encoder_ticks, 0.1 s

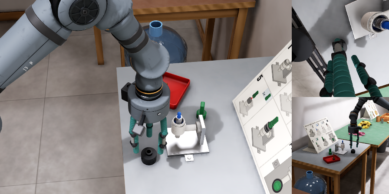R joints 24 -44 48 104 -9 32 -100, 558 60 71, 0 0 -100, 93 36 0, 58. Torso joints 835. Camera 485 -597 936, 7 69 -72, 99 -11 -1
2326,1548,2598,3231,1951,2415,913,58,835

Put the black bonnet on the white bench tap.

2327,1547,2612,3228,1954,2402,918,58,835
